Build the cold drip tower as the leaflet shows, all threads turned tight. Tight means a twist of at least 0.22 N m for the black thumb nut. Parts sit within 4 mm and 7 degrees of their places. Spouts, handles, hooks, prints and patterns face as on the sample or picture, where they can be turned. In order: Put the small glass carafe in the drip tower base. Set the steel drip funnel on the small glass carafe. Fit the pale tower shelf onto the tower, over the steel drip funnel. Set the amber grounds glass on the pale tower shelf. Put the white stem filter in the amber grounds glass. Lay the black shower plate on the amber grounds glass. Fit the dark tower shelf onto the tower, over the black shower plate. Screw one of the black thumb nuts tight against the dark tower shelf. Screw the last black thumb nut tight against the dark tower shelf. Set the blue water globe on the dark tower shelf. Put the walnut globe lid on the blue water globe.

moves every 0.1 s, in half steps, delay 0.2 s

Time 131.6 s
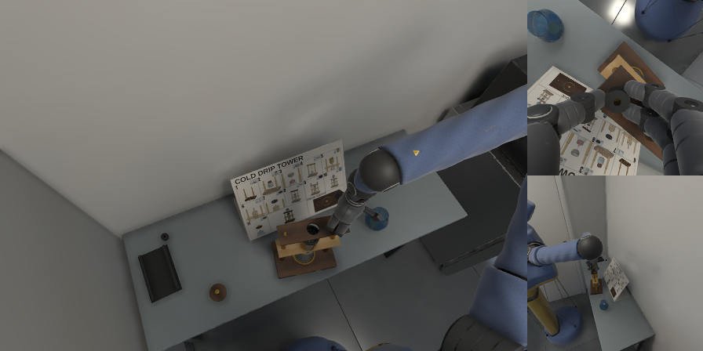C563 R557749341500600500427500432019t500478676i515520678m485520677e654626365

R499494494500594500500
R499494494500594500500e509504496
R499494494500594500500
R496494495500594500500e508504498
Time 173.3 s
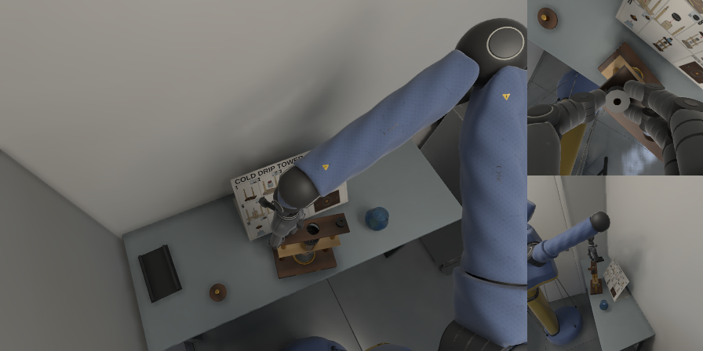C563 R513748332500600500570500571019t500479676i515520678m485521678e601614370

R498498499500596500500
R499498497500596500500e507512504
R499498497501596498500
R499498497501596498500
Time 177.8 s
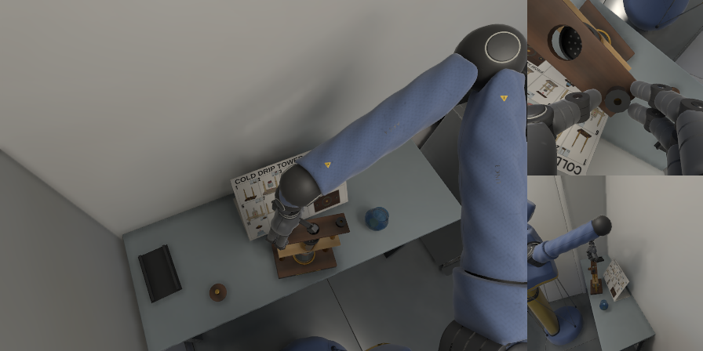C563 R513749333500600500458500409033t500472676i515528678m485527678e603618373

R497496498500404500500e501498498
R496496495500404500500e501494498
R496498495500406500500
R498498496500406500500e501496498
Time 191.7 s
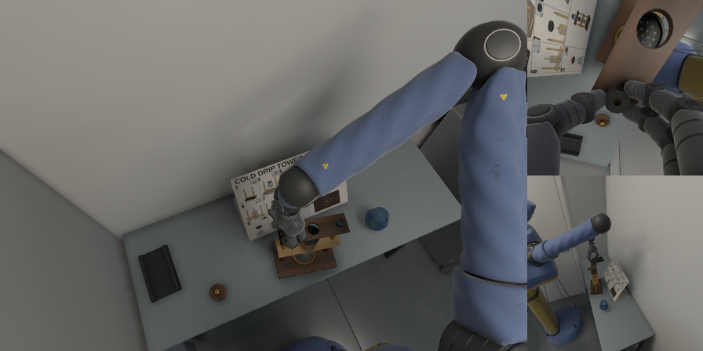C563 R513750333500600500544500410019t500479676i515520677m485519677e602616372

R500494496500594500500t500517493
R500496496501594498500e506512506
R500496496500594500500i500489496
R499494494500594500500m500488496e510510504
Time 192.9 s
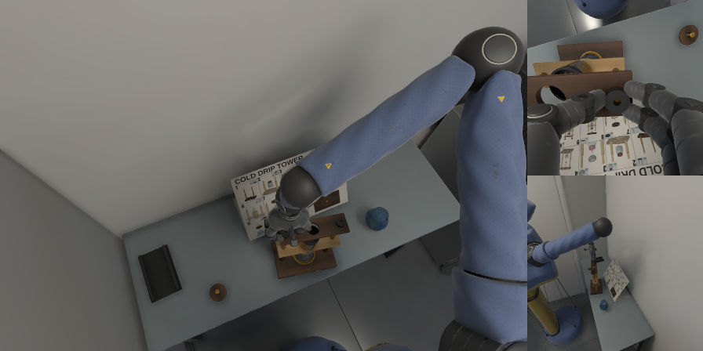C563 R514750332500600500400500508019t500478676i515520677m485519677e603622374

R496494495500572500500t500515494
R498494496500548500500e506506502
R498496496500520500500
hold
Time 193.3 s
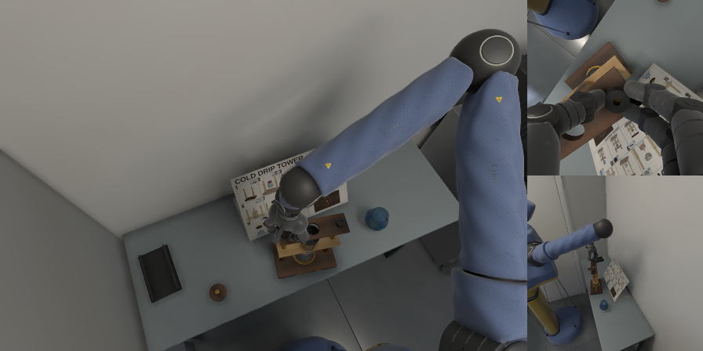C563 R513750332500600500418500558019t500478676i515520677m485519677e603623375

hold
R499494497500498500500t500510496i500494498m500493497
R499494497500496500500t500502499i500498499m500498499
R498494496500494500500t500499500i500501500m500501500
R499494497500490500500t500498500i500502500m500502500
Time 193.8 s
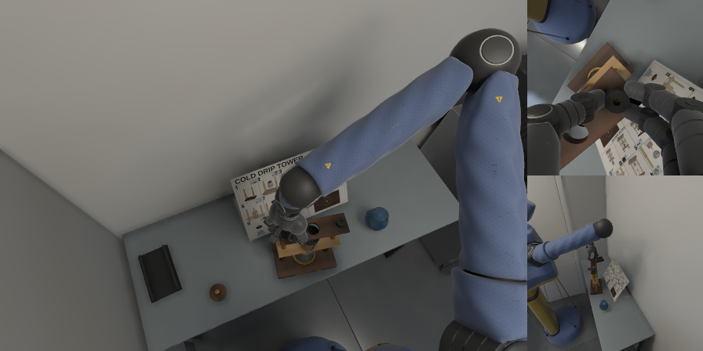C563 R513750332500600500419500559020t500478676i515520677m485520677e603622375

R499496497500470500500t500497500i500503500m500504500
R499496497502446501500t500497500i500504500m500504500e506498499
R499498497502426501500i500503500
R499498497500410500500t500498500i500503500m500503500e507494497
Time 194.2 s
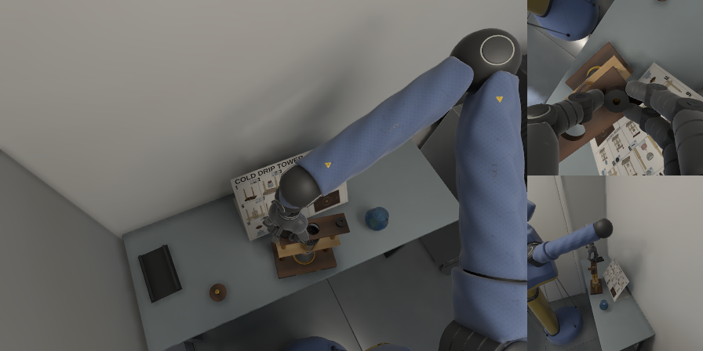C563 R513749332500600500410500545026t500475676i515523677m485522677e603622374

R501498498500406500500m500503500
R501498498500406500500t500499500
R499498497500406500500t500499500e503498499
R499498497500406500500i500501500
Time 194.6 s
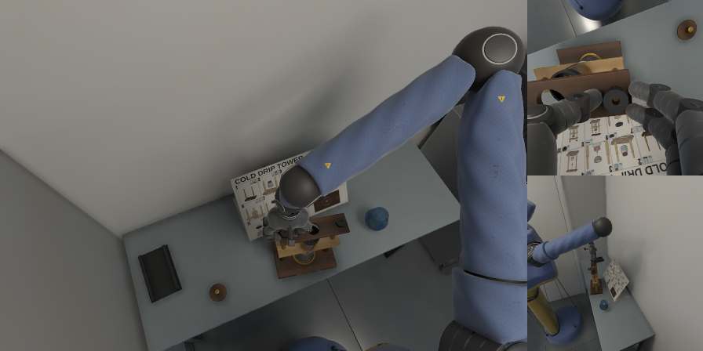C563 R513749332500600500402500481031t500472676i515526677m485526678e603621374

R499496497500406500500i500501501e502494497
R499498497500406500500
R497498498502404501500e502496497
R497498498502404501500
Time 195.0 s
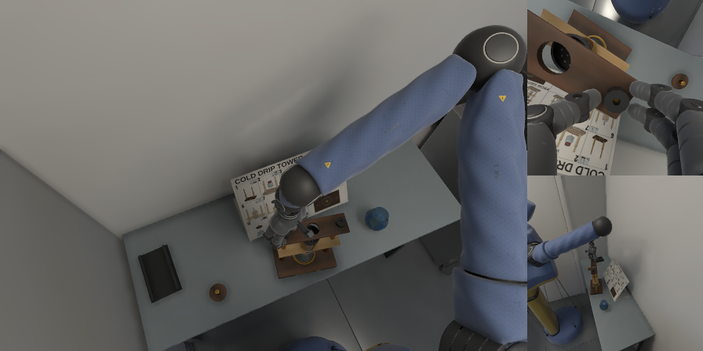C563 R513749332500600500437500422033t500471676i515527678m485527678e603619373

R498496496500406500500e504494498
R498496496500406500500
R498498496500406500500e501496498
R498500496500406500500
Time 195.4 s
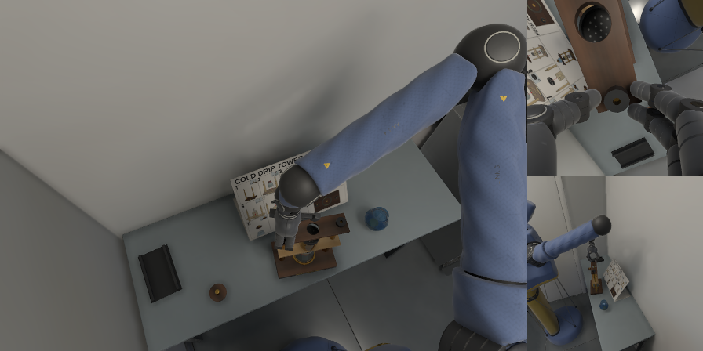C563 R513749333500600500504500400033t500471676i515527678m485527678e602617372

R498498496502406501500e502492497
R498498496502406501500
R499496494500406500500
R499496494500406500500e504498498
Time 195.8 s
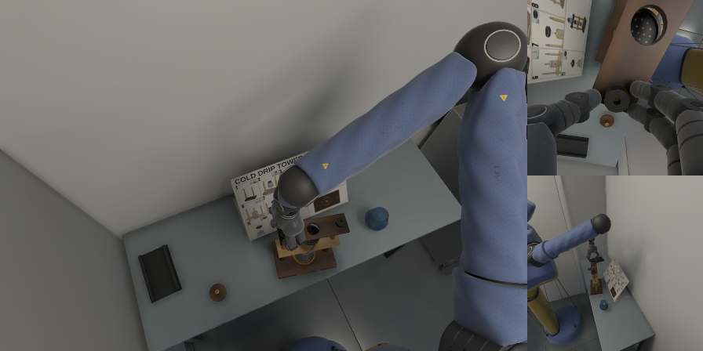C563 R513750333500600500561500420033t500471676i515527678m485527678e601616371

R498498496500404500500
R499498494500402500500e502494497
R499498494500402500500
R500498496500402500500e504494498
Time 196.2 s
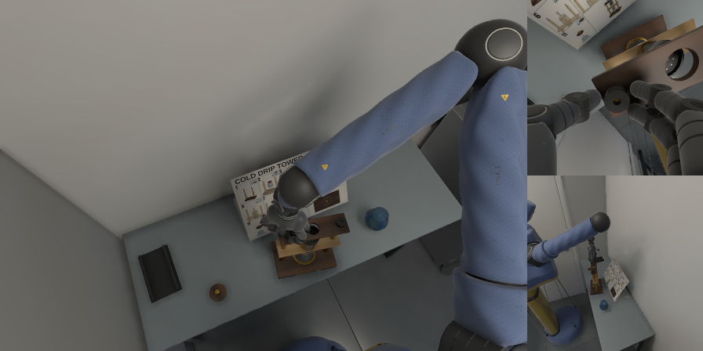C563 R512750332500600500598500480033t500471676i515527678m485527678e600614370

R500498496500402500500
R499496494500402500500e504494498
R500498493500404500500
R502498494500406500500e506494499
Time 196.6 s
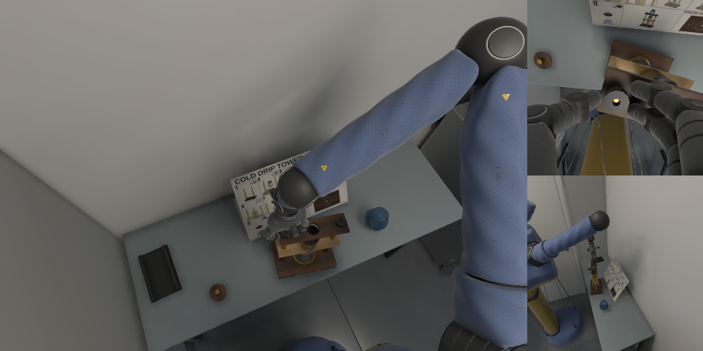C563 R513750332501600500581499558033t500471676i515527678m485527678e599612369

R502498497500406500500
R499496497500406500500e506494499
R500498496499406502500
R500498496499410502500e507496497
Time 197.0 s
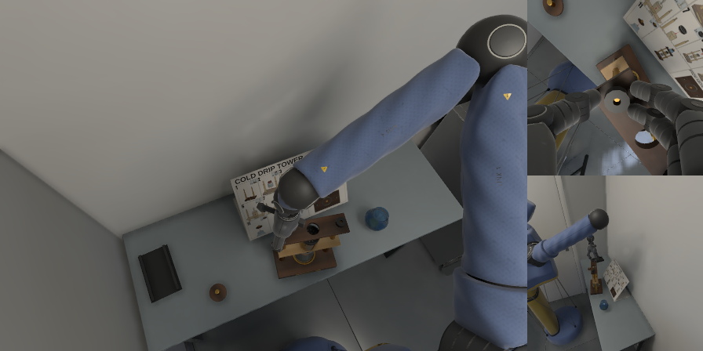C563 R513750332501600500532500595033t500471676i515527678m485527678e599610368

R502498497500422500500
R499496497500442500500
R499498497500470500500
hold
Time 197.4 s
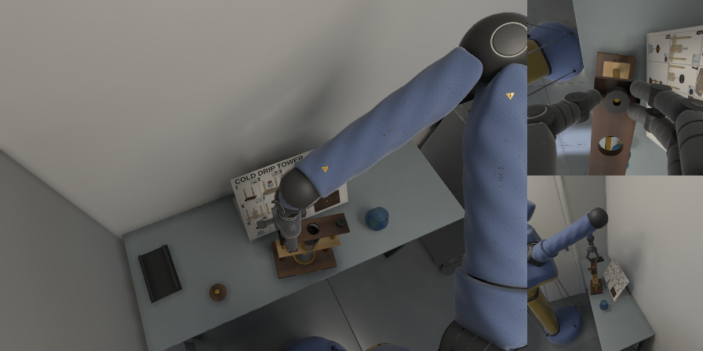C563 R513750331500600500463500593033t500471676i515527678m485527678e599609367

hold
Rt500502500i500497500m500498500
R500496496500502500500t500505500i500495500m500496500
Ri500495500
R499498497500506500500t500505500i500495500m500496500
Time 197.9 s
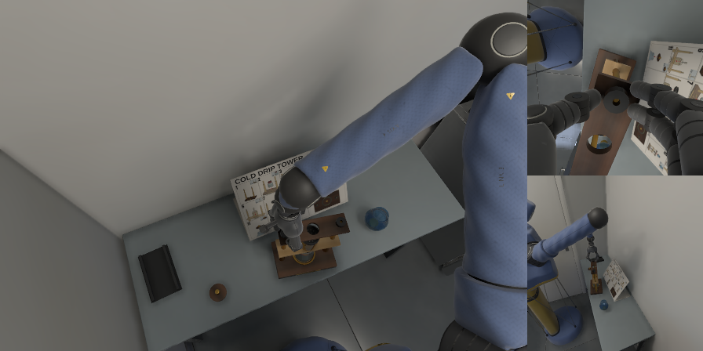C563 R513750332500600500456500590031t500472676i515526678m485526678e600609367

R499498497501530498500m500496500
R498498496501556498500t500506498i500495498m500496499e501504503
R498498496500576500500t500514495i500489496m500491497
R498498496502588501500t500518493i500487495m500489496e508508505
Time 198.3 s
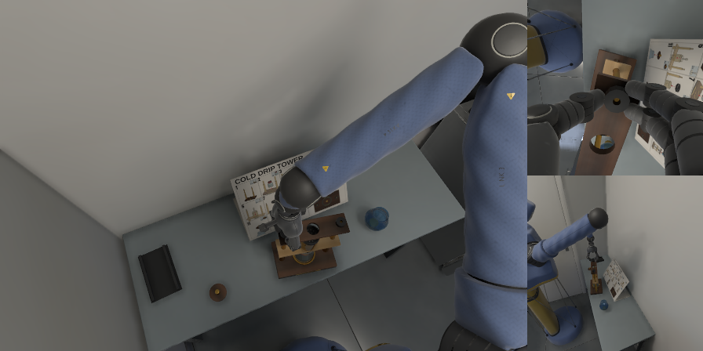C563 R513750332501600500470500595022t500477677i515521678m485521678e599609368

R497496498500592500500t500516493
R497496498501594498500t500516494i500487496m500490497
R498496499501596498500t500515494i500488496e505514508
R498496499500596500500i500489496m500491497e507508504
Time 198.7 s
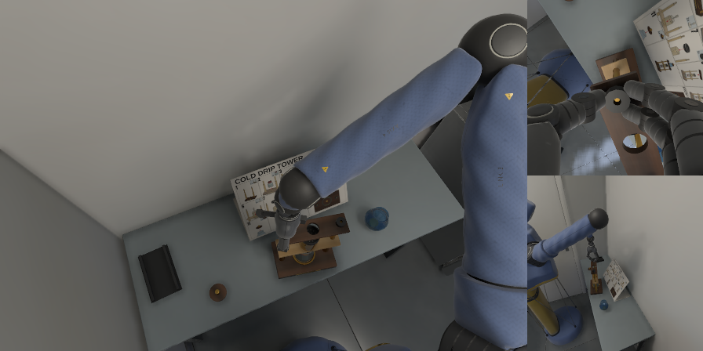C563 R513750331500600500534500594018t500479676i515519677m485519677e599611369

R498496499500594500500t500514495
R498496499500594500500t500512496i500490497m500493498
R498496499501594498500i500491497e506512506
R500496500501594498500t500511496i500492497m500494498
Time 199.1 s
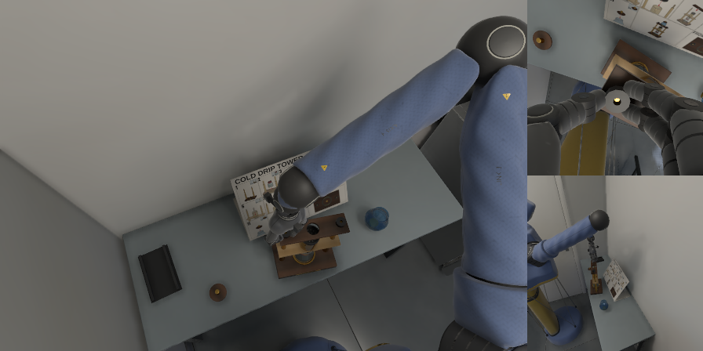C563 R513750332500600499587500549018t500479676i515519678m485519677e600613370

R501496498501596498500t500510496e508508505
R501496498500596500500i500493497m500495498
R501496498500594500500t500509497i500493498e508510503
R501496498501596498500
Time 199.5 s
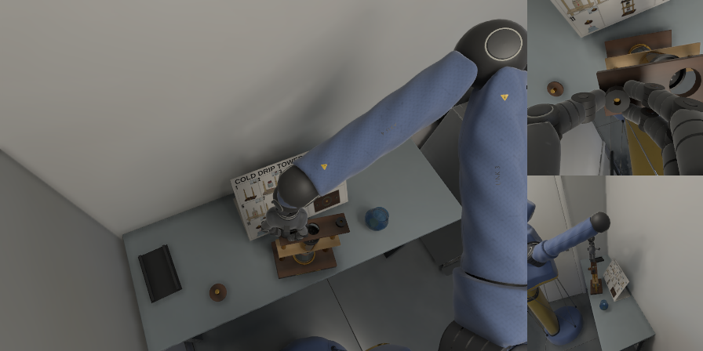C563 R513750332500600499598499481018t500479676i515519678m485519677e601615371

R502496497501594498500t500510496m500494498
R502496497501594498500e510512506
R502496497500594500500
R502496497500596500500e510508504
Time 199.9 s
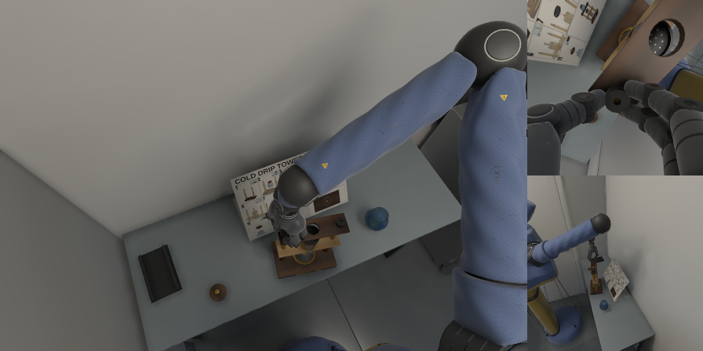C563 R513750333500600500562500421019t500479676i515520678m485520677e602617372

R502496497501596498500
R502496494501594498500t500509497
R502496494500594500500e510510504
R502496494500594500500
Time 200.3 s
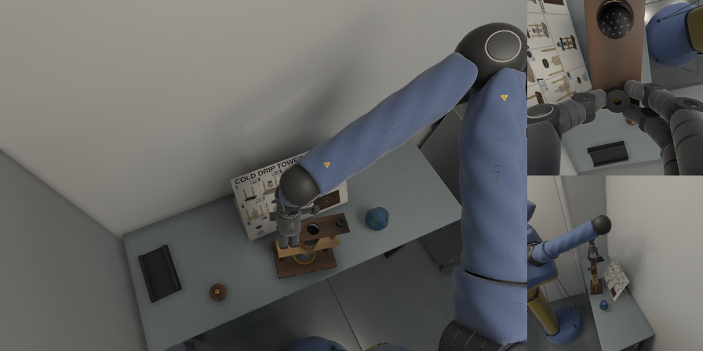C563 R513750333500600500495500400018t500479676i515520678m485520677e602619373

R502496494500594500500
R502496494500594500500t500508497m500495499e507512504
R500496493500594500500i500494498m500496499
R500496493500594500500e503508502
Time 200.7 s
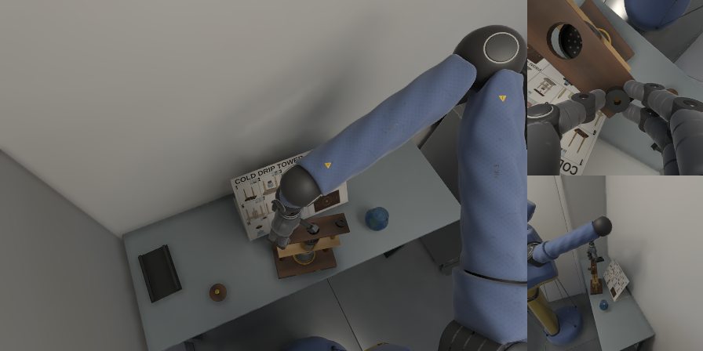C563 R514750333500600500431500427019t500479676i515520678m485520677e603620373

R499496494498596499500
R499496494498594499500t500507498e505510503
R499496494500594500500
R499496494501592498500
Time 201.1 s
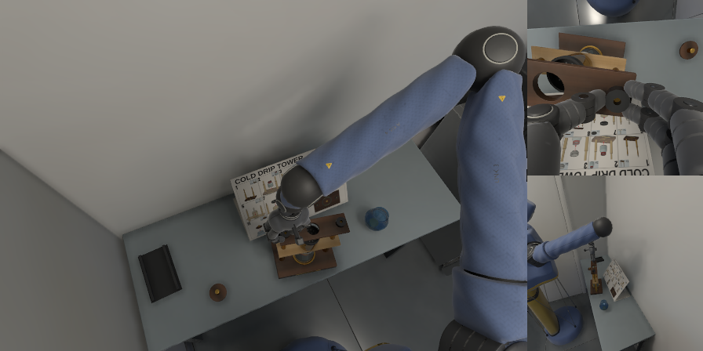C563 R514750332500600500401500490019t500479676i515520678m485520678e603621374

R499496494500582500500i500495498e505510503
R498496496500564500500t500506498m500497499
R498496496500536500500
R498496496500512500500t500505498i500496498m500498499
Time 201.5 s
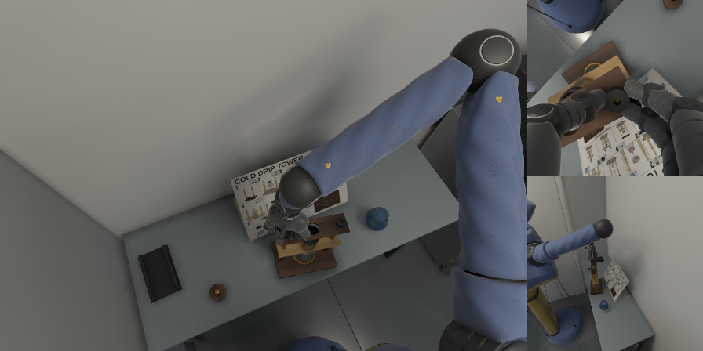C563 R514750332500600500414500551019t500478676i515520678m485520678e603622375

Rt500503499i500497499m500499499
hold
Ri500498500
R498496496500498500500t500501500i500499500m500499500
R498496496500496500500t500499500i500501500m500501500
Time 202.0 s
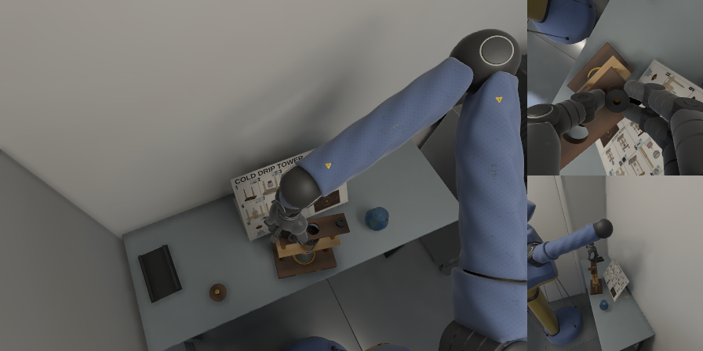C563 R514750332500600500419500559020t500478677i515520678m485520677e603623375

R500496496500496500500t500498500i500502500m500502501
R500496496500490500500t500497499i500504499m500504500
R499498497502468501500t500496500i500505500m500505500
R499498497502442501500t500496500i500505500m500506500e506496499
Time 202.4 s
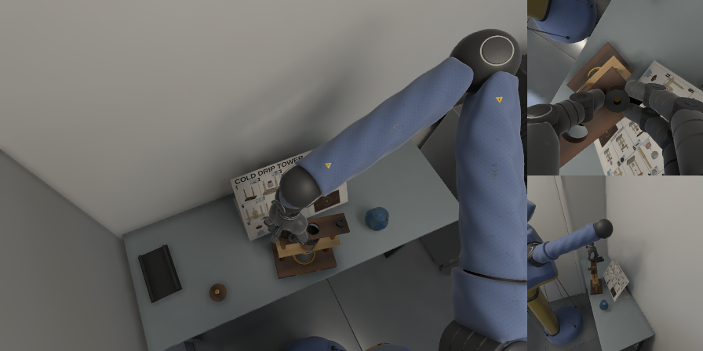C563 R514750332500600500417500556024t500476677i515522678m485522678e603623375

R499498497500422500500m500504500
R499496497500408500500e507496497
R501498498500404500500
R501498498500404500500e506496499
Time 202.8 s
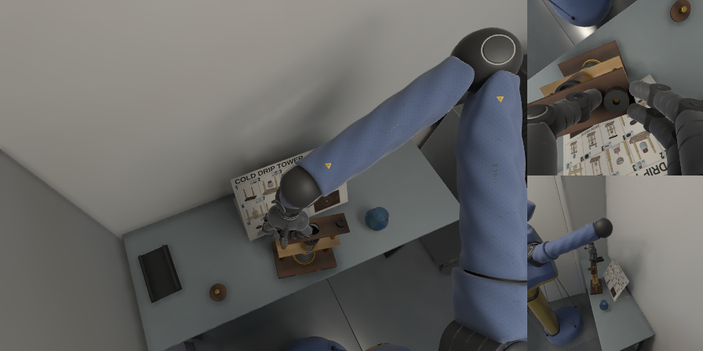C563 R513750332500600500400500504033t500472677i515527678m485527678e603621374

R498498499500404500500
R498496499502404501500e504496498
R499498497502404501500
R499498497500404500500e504496498
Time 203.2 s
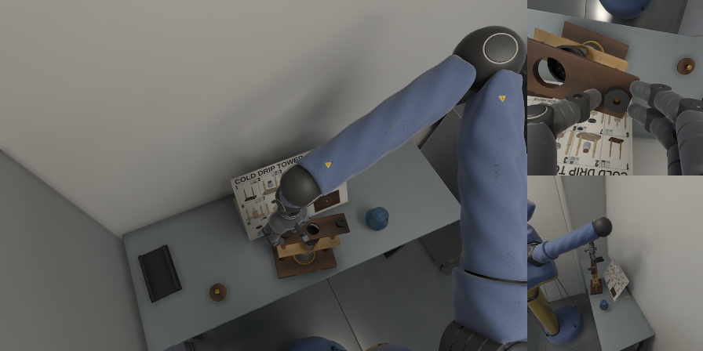C563 R514750332500600500422500438033t500472677i515527678m485527678e603620374

R498498496500404500500
R497496498500404500500e502496497
R497496498500402500500
R498498496500404500500e501496498
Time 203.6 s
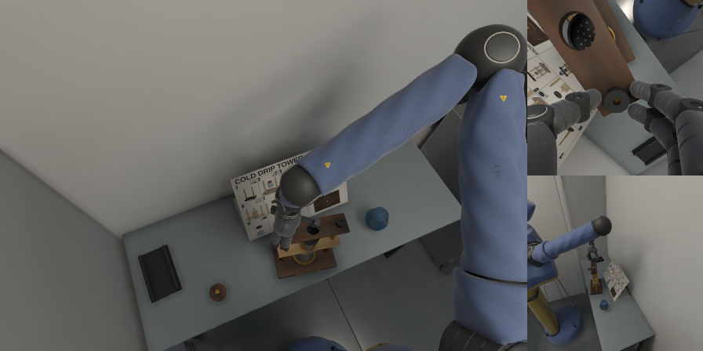C563 R513750333500600500482500402033t500472677i515527678m485527678e603618373

R498498496500404500500
R498498496502404501500e502492497
R499498494502404501500
R499496494500404500500e502494497
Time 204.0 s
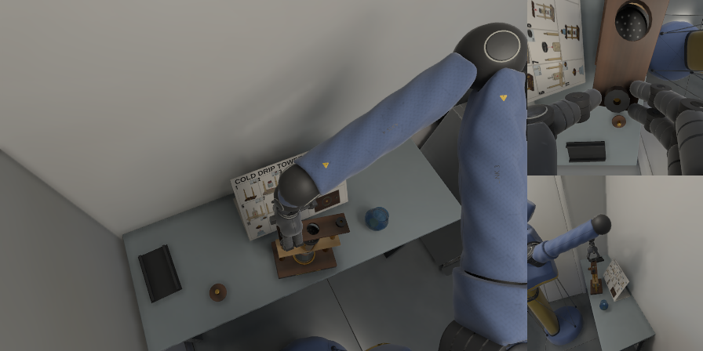C563 R513750333500600500551500414033t500472677i515527678m485527678e602617372

R498496496500404500500
R498498496500412500500e503496499
R499498494500424500500
R499496494500446500500
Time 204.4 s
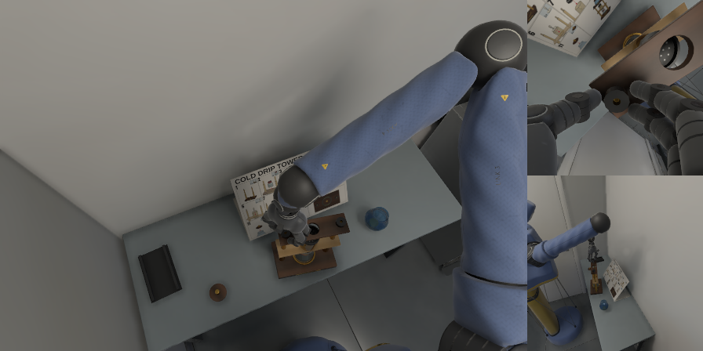C563 R513750332501600500592500461033t500472677i515527678m485527678e601615371

R500498496500474500500
R499498497
hold
hold
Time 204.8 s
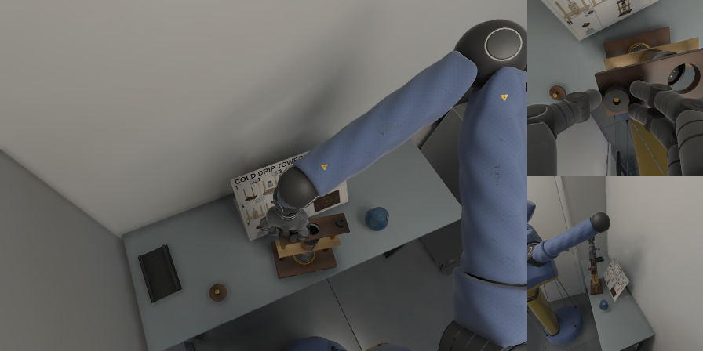C563 R513750332501600500600499492033t500472677i515527678m485527678e600615371

Rt500505500i500495500m500496501
R498496496500502500500
Rt500505500i500495500m500495500
R499498497500506500500t500501500i500499500m500499500e506502502
R499498497500528500500t500508497i500494498m500493498e508502503
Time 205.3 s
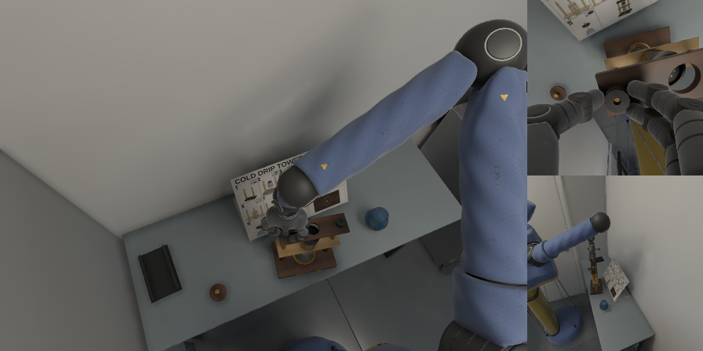C563 R512749332501600500600499491025t500476677i515523678m485524678e600614371

R499498497500554500500t500516494i500488496m500488496
R502498497500578500500t500511496i500491497m500492497e510512506
R502496497501592498500t500512496i500490497m500491497
R502496497501596498500t500514495i500489497m500490497e508512505
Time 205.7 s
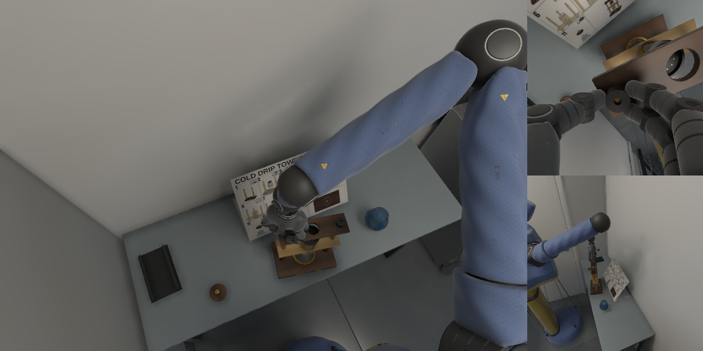C563 R512750332500600499593499464020t500478676i515521678m485521678e601615371

R500496496500596500500t500516494i500488496m500489496
R500496496500598500500t500517493i500487495m500488496e510512506
R502496497501598498500t500518493
R500496496501598498500t500517493e504510505
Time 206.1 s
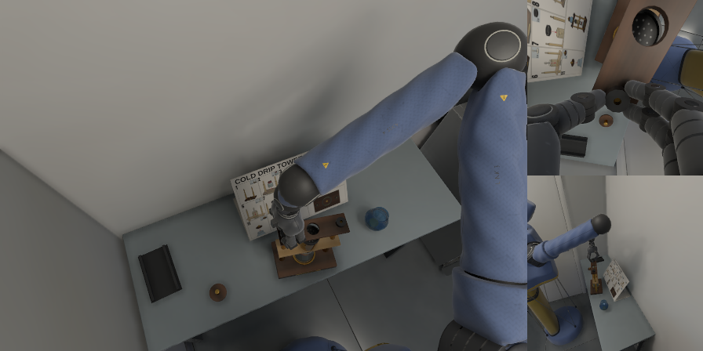C563 R513750333500600499539499408020t500478676i515520678m485521678e602617372

R500496496501598498500i500489496
R500496496500598500500t500516494e510512504
R499498497500484500500
hold
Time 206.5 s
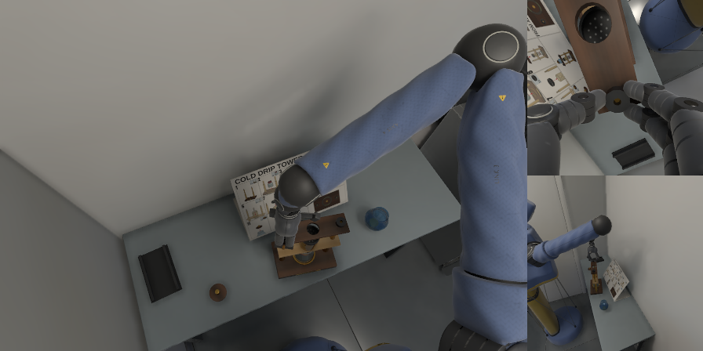C563 R513750333500600500468500405019t500479676i515519677m485521678e602619373

hold
hold
hold
Rt500518492i500485495m500487495
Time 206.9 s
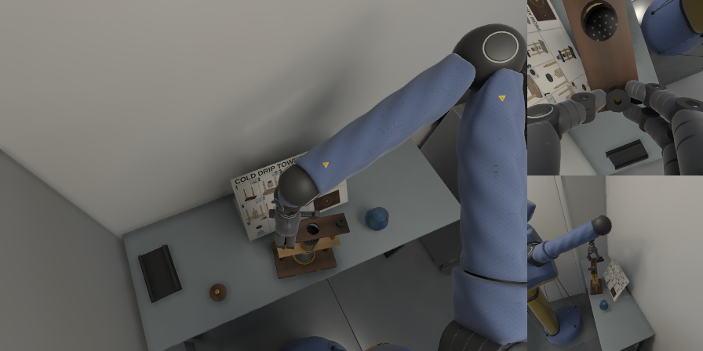C563 R513750333501600500492500400020t500479676i515521678m485520678e602618373

R500500496500502500500t500525488i500479492m500481492
R500500496500508500500t500526487m500480491
R500500496500516500500t500526487i500479491m500480492
R500500496500518500500
R502498494501518498500e502502501
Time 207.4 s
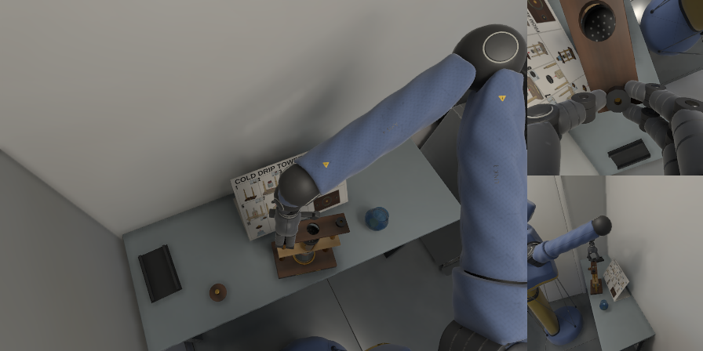C563 R513750333500600500488500401019t500479676i515520677m485520677e602619373

R502498494501520498500
R500498496500520500500
R500498496500520500500
R500498496500518500500
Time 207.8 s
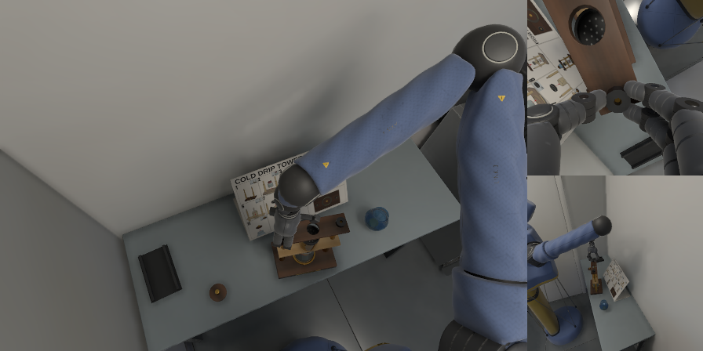C563 R513750333501600500473500404018t500480675i515519677m485520677e603619373

R500498496501514498500
R499498497500496500500
hold
hold
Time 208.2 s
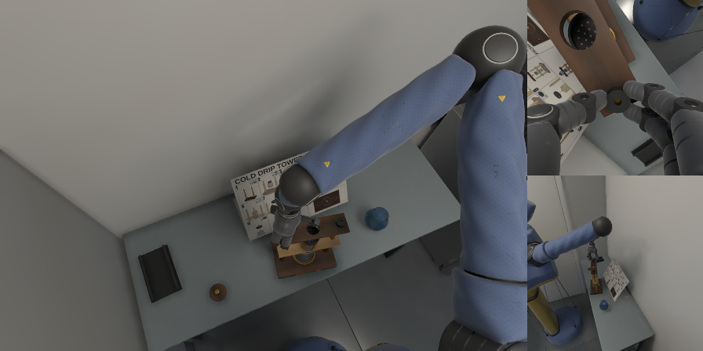C563 R513750333501600499465500406017t500480675i515519677m485520677e603620373

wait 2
R499496494t500514495i500489497m500488496
R500494496t500501500i500499500m500499500
R499494497t500499500i500501500m500501500
Rt500498500i500503500m500502500
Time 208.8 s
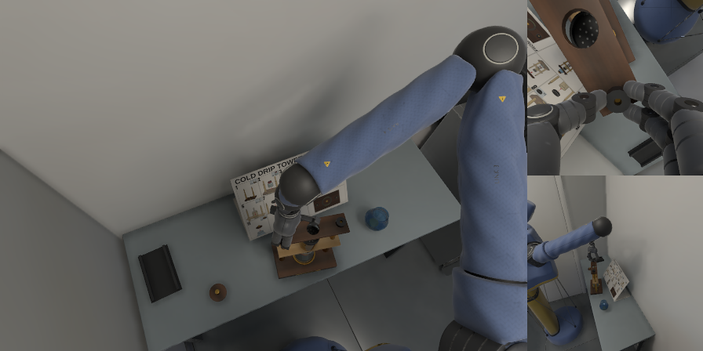C563 R513750333500600499468499405018t500479676i515519677m485521677e603620373

Rt500497499i500503499m500503499
R498496496t500493500i500508500m500506500
Rt500489500i500513500m500511500
Rt500491501i500511501m500509500
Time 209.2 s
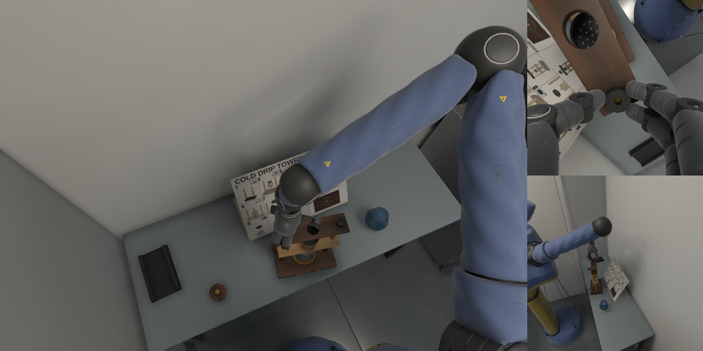C563 R513749333500600499468499405027t500475675i515524677m485526678e603620373

Rt500494501i500506501m500505500
hold
hold
R499476497t500491500i500508500m500508500
R501454498t500485500i500514500m500514500
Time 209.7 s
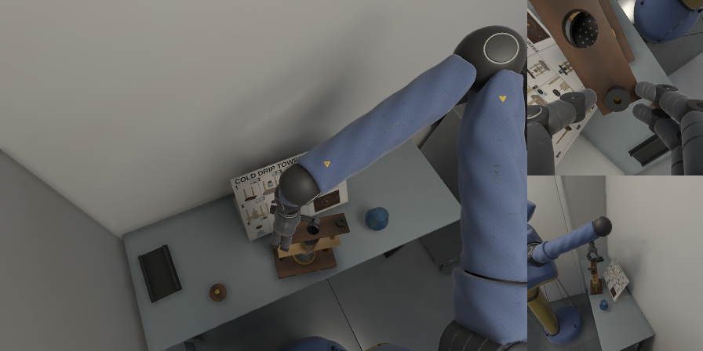C563 R513749333500600499468499405046t500466677i515534678m485534678e603620373

R506446506e533472485
R513454517
R526470538
R537488557
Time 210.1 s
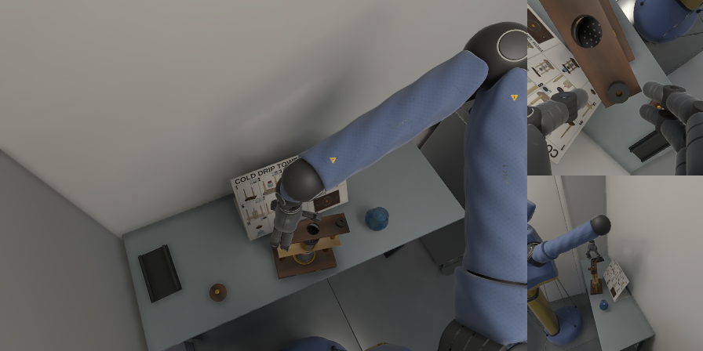C563 R514741334500600499467499405071t500452677i515546678m485546678e609614370

R548504573e579524503
R557514581503498499500e580528501
R561522579e579536503
R563528576e577540502
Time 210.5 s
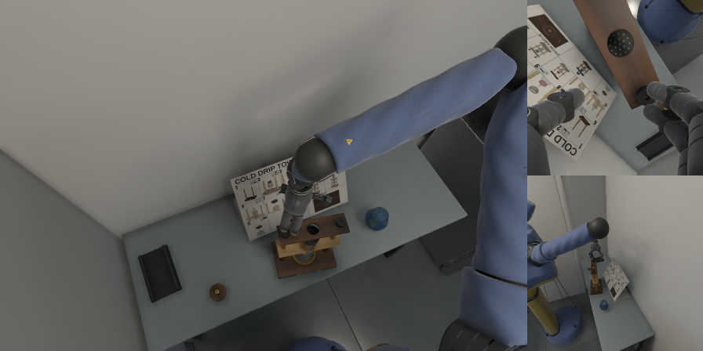C563 R523740348500600499468499405074t500451677i515547678m485547678e625619371

R567534569e575544501
R571538564e577546499
R574546554e576550496
R579552548e575552493
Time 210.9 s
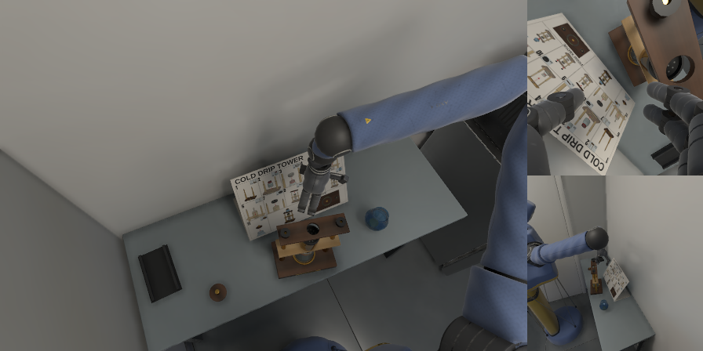C563 R538747365500600499469499405074t500451677i515547678m485547678e642627370

R581554537e577554490
R582556528e577556487
R584560520e579560484
R584560513e578564481
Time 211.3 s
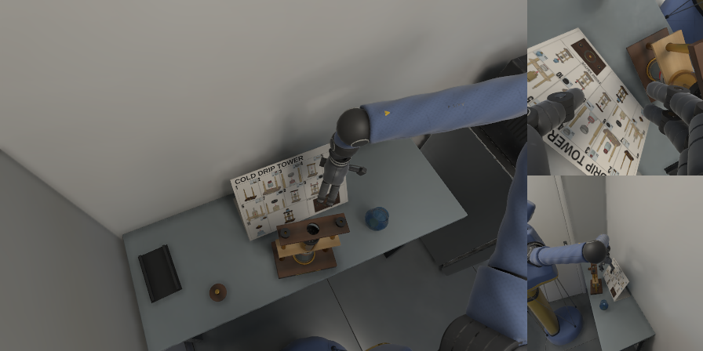C563 R555758375500600499469499405074t500451677i515547678m485547678e658638368

R584562506503500499500e583582477
R582564498e584588473
R583562493e584580465
R580558489e581578459
